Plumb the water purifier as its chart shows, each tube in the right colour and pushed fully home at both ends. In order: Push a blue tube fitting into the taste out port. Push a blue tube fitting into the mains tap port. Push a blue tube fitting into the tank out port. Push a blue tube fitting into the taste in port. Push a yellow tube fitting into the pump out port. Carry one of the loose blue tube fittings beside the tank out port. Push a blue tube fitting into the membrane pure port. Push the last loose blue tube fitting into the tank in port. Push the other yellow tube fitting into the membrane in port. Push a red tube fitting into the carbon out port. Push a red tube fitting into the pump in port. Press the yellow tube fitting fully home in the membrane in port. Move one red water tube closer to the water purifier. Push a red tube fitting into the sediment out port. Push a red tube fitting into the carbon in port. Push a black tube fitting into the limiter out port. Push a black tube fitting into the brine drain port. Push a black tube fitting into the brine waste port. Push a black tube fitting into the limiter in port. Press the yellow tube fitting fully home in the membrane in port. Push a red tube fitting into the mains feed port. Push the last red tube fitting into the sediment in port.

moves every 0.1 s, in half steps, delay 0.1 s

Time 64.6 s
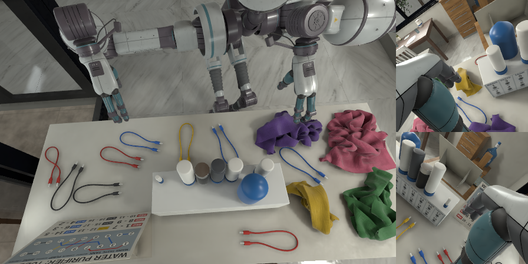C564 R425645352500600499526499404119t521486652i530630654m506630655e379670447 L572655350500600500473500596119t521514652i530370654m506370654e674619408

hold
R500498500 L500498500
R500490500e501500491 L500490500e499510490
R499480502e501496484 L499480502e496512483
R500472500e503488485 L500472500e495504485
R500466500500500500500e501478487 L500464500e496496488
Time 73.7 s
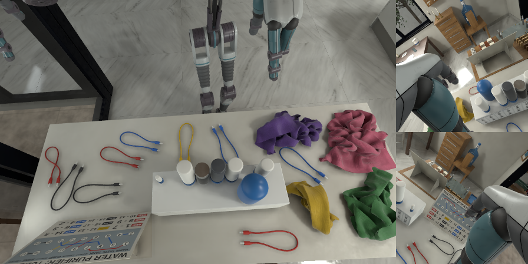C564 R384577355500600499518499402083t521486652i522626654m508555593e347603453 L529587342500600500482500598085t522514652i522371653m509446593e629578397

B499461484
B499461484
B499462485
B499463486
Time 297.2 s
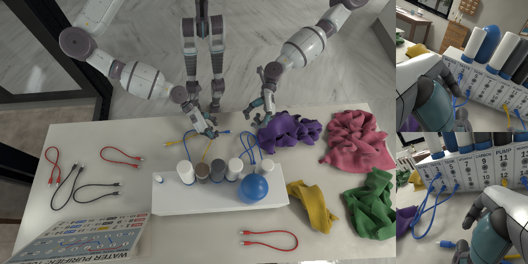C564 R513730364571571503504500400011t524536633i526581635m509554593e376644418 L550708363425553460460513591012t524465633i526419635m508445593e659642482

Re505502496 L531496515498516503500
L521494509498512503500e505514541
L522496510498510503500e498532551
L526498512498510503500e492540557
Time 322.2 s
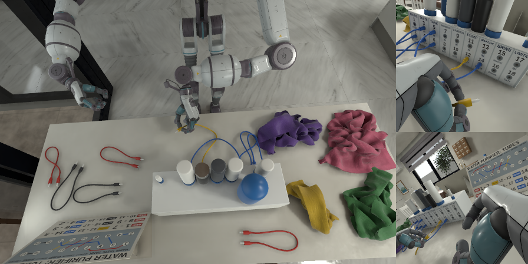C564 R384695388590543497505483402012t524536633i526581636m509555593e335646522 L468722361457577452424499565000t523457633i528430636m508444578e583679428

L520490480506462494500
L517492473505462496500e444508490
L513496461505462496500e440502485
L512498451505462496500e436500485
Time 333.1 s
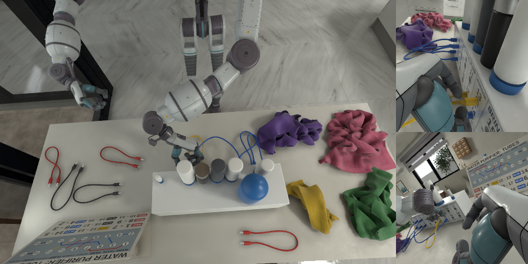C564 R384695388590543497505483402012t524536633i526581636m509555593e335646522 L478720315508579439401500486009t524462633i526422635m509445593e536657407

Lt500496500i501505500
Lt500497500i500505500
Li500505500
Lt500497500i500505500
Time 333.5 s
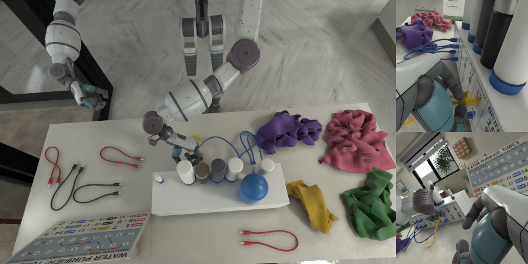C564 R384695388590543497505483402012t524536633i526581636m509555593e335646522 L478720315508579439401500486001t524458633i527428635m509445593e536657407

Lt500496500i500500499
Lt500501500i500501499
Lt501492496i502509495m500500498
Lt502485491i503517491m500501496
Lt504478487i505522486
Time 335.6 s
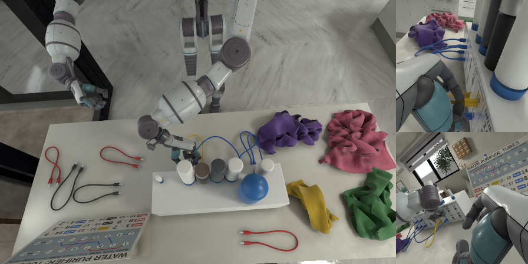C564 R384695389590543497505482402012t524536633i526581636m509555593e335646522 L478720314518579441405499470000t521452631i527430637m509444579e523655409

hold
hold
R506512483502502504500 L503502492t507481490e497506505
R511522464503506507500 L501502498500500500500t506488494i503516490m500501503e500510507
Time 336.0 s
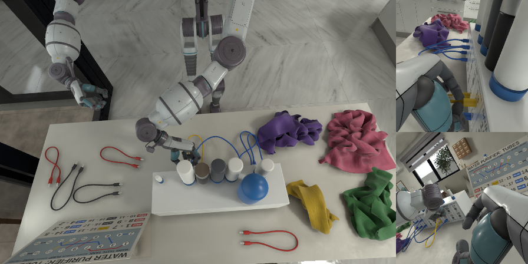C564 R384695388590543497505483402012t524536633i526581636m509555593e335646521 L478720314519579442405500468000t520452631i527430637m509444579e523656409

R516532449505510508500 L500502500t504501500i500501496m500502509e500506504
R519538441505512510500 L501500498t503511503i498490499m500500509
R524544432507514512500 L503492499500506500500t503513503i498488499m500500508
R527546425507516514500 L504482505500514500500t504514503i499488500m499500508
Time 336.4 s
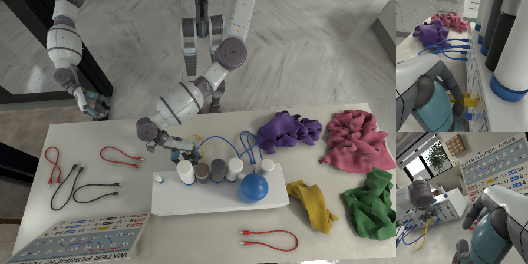C564 R387703377587549493499486401012t524536633i526581636m509555593e334646511 L478720314519579442405500469001t522456632i527425635m509445588e525657409

R528548423507518514500e501504436 L507476519500520500500t502506500i500496500m499501505
R527546425507518514500e506510439 L506470532500526500500t500500499
R527540432507516514500e506506439 L512466541498530499500i500502500
R524534437506514513500 L520466543498530499500m500500499
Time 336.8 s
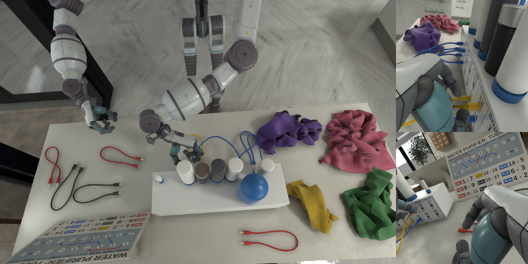C564 R393713361581557487489492401012t524536633i526581636m509555593e335648497 L478714319509579439401500485013t524465634i526418635m508446594e542659408

R520534446505512510500 L525474540498526499500
R515528455503510509500 L525482531498520499500
R513522465505508508500 L525488523498516499500
R512518470503508507500 L526490522498514499500e559494500
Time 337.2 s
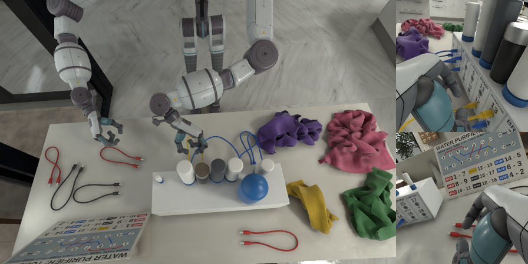C564 R396720350576563483482495402012t524536633i526581636m509555593e336647486 L483709327499578437400501503012t524465633i526419635m508446593e559660408

R512516470503506507500 L526490522498514499500e559492500
R512518470504506505500 L528490523497514501500e559494505
R508516469504506505500 L535492523497514501500
R510518473504506505500 L541494522498514499500e565510521
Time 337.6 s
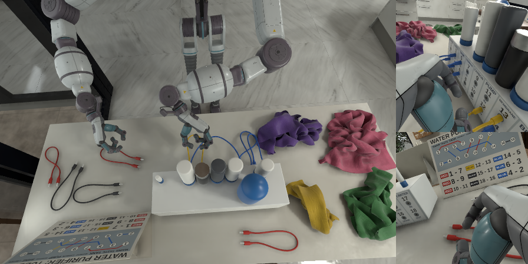C564 R398724344574565482479497402012t524536633i526581636m509555593e336644479 L487707331493577436401501512012t524465633i526419635m508446593e568658409

R510518473503506507500 L543498523497514498500e564524529
R511518472503506507500 L544496524496514500500e566530538
R511518469506506506500 L563492528493518500500e589540557
R509518470506506506500 L583492537491522499500e614536574
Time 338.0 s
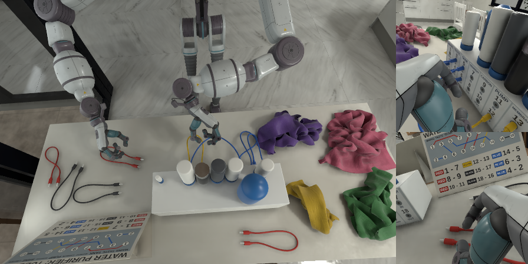C564 R400728338570568480474498403012t524536633i526581636m509555593e337637468 L496706336487575436403502523012t524465633i526419635m508446593e582662414

R506512480 L595496544490524501500e632510573
L595490544489526502500e637480569
L594492546490528501500e637466571
L592494545490528501500e631458577
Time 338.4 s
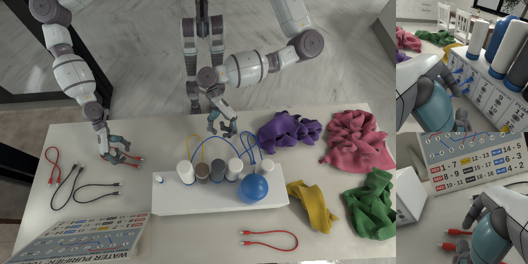C564 R402730334568570480472500404012t524536633i526581636m509555593e339633460 L517704346474571434409505541012t524465633i526419635m508446593e615663433

L591496544492526502500e626450586
L592492542492526502500e620442594
L593494543492528502500e616436601
L594498546492528505500e607432607
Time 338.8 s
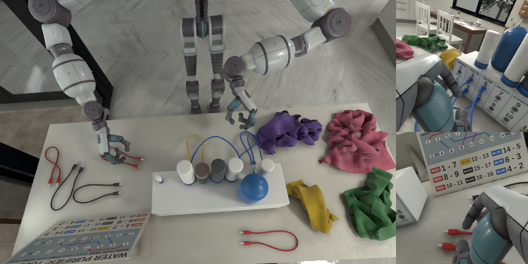C564 R402730334568570480472500404012t524536633i526581636m509555593e339633460 L535702355461567437419508558012t524465633i526419635m508446593e641651452

L595494544492526505500e598426610
L593490543491528503500e586420615
L593494543492528505500e575420617
L594494542491528506500e562422614
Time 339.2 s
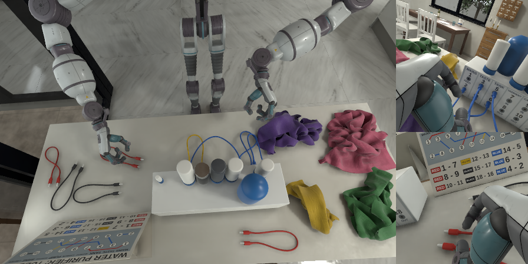C564 R402730334568571480472500404012t524536633i526581636m509555593e339633460 L552701364449563441430510571012t524465633i526419635m508446593e655639470

L594494542491528506500e551422609
L593494541494526506500
L565494528495518504500
L534500514498510503500
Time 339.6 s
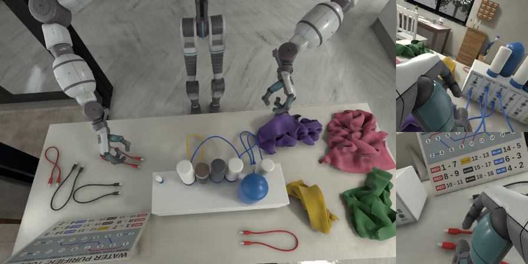C564 R402730334568570480472500404012t524536633i526581636m509555593e339633460 L573699375435558450446512583012t524465633i526419635m508446593e667621495

L514502504
L511500502499504502500
L512500503
L514500504499504502500
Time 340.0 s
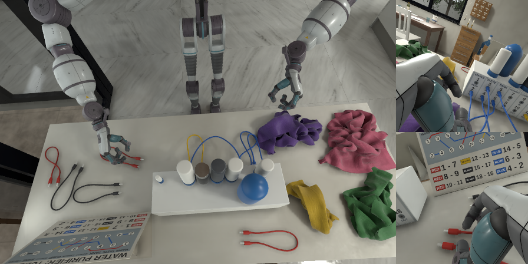C564 R402731334568570480472500404012t524536633i526581636m509555593e339633460 L576700376433556452449512585012t524465633i526419635m508446593e668619498

L513498506e501502517
L511500505500504500500e501504520
L510500506500504500500e500506519
L509498504e500508522
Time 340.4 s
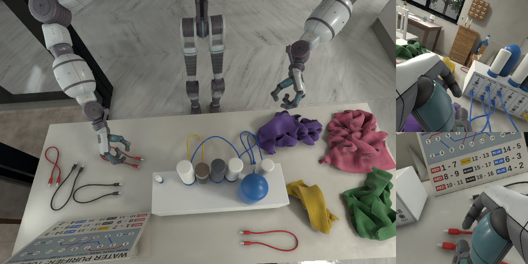C564 R402730334568570480472500404012t524536633i526581636m509555593e339633460 L578699378431556454452512587012t524465633i526419635m508446593e668620502

L511500505499502502500e501510524
L514498504499504502500e499510523
L510500506e499510523
L508498505497504501500e499510523
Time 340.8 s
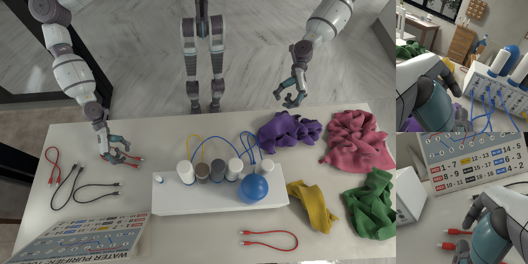C564 R402731334568571480472500404012t524536633i526581636m509555593e339633460 L581699379430555455453512588012t524465633i526419635m508446593e668621506

L509498504497504501500e499512523
L513502506e500512526
L513498506499504502500e497516527
L513496506499506502500e496520533
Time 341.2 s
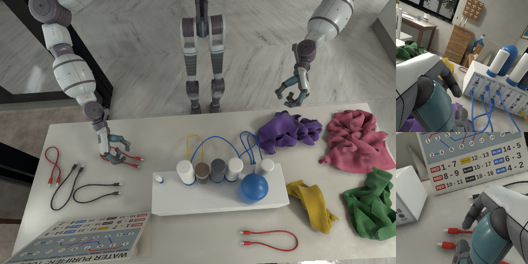C564 R402731334568571480472500404012t524536633i526581636m509555593e339633460 L583699380428555456456513589012t524465633i526419635m508446593e668624512

L516500508e494522534
L517498506499504502500e494520532
L516500508499506502500e494520532
L517498506497506501500e493522533
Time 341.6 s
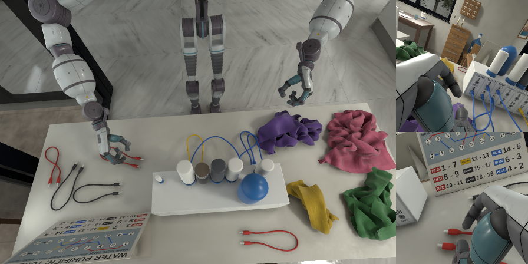C564 R402730334568571480472500404012t524536633i526581636m509555593e339633460 L586699382427554459458513590012t524465633i526419635m508446593e667627517

L516500508e491524532
L516498508499504502500e490526534
L516498508499504502500
L517500506499504502500
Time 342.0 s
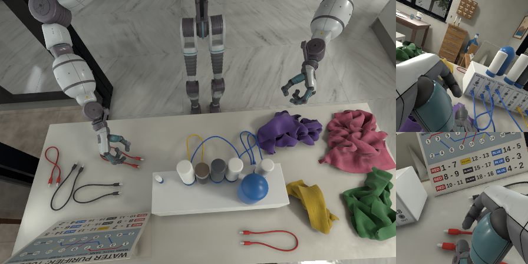C564 R402730334568570480472500404012t524536633i526581636m509555593e339633460 L589698383425553461462513591012t524465633i526419635m508446593e665632524

L517500506499506502500
L534498514499510502500e477546547
L563496528495518504500e468556565
L587494542494524506500e471544560
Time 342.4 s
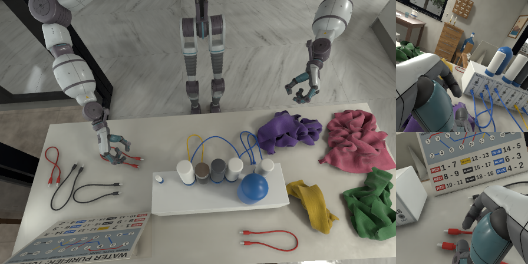C564 R402731334568570480472500404012t524536633i526581636m509555593e339633460 L596698386422552465468514594012t524465633i526419635m508446593e660642535

L594490546493528507500e480528539
L589492543495528508500
L580492535495526508500
L566496531498522506500
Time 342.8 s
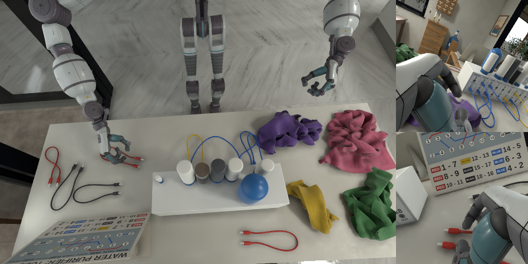C564 R402730334568570480472500404012t524536633i526581636m509555593e339633460 L614696397414546479485517597012t524465633i526419635m508446593e656647541

L551496524500516504500
L534496514500512504500
hold
L503500499500502500500
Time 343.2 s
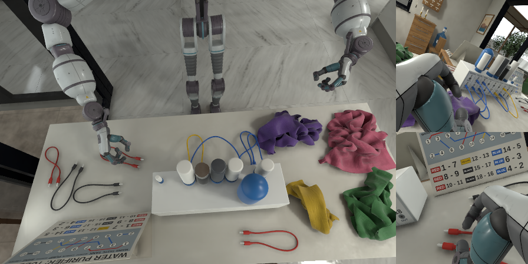C564 R402730334568570480472500404012t524536633i526581636m509555593e339633460 L624696401411543487494517598012t524465633i526419635m508446593e657647540

hold
hold
hold
R513506499493498503500
R528512497488498504500
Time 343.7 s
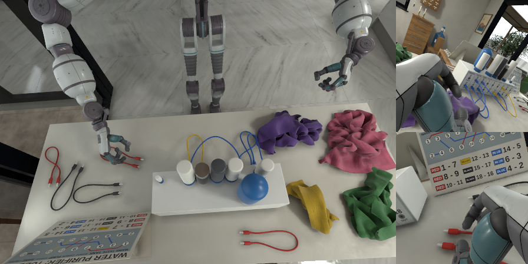C564 R402730334568571480472499404012t524536633i526581636m509555593e339634460 L624696401411543488495517598012t524465633i526419635m508446593e657647540

R537522498483498504500
R537522495481498504500
R530530498485498505500
R521528497
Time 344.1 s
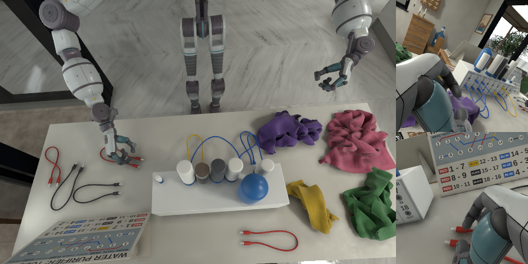C564 R408734333566570474474489404012t524536633i526581636m509555593e342645463 L624696401411543488495517598012t524465633i526419635m508446593e657647540

R511526498497500501500
R504522500
R502514508497494501500e509526515
R503506518500484500500e504518517
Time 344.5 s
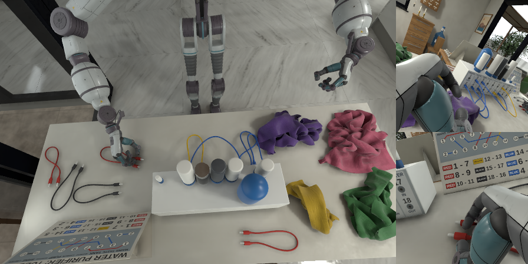C564 R411740332565570472475485404011t524536633i526581636m509555593e345654466 L624696401411543488495517598012t524465633i526419635m508446593e657647540

R504504524501478498500t500499500e501508510 L499500502
R503506521506480499500e498496499
R504508512511486498500i500499500e495476478
R504510505518494497500e495458459
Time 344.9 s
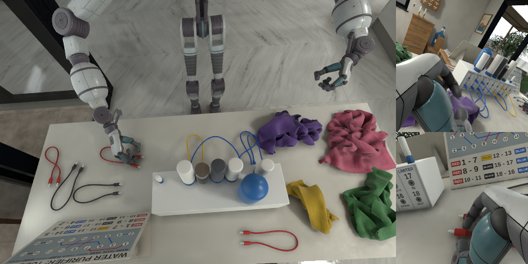C564 R412740337569570481487487402011t525537633i526581636m509555593e345655467 L624696402411543488495517598012t524465633i526419635m508446593e657647540

R500510500518498497500t498498501
R500508500516500498500
hold
R499508502
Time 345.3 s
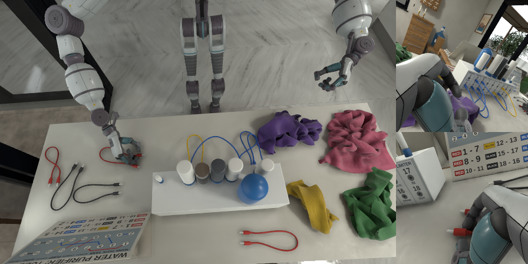C564 R412741337570571492489499401011t524536633i526581635m509555592e344646459 L624696402411543488495517598012t524465633i526419635m508446593e657647540

Rt499498501m499499502
hold
Rt499500501m500500501
R500506500t499504500
R500504500
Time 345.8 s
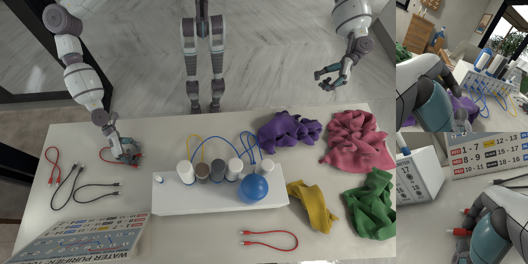C564 R412741337570571492489500401011t525536633i526581636m508554593e344645458 L624696402411543488495517598012t524465633i526419635m508446593e657647540

R499504497e500496493
R499504494
R498504492t500502500
hold
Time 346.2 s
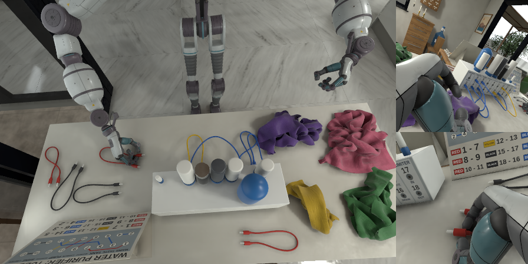C564 R412741337570571492489500401007t525539633i526581636m509554592e344644457 L624696402411543488495517598012t524465633i526419635m508446593e657647540

R499504494
Rt499502500
Rt499502500
Rt499502500
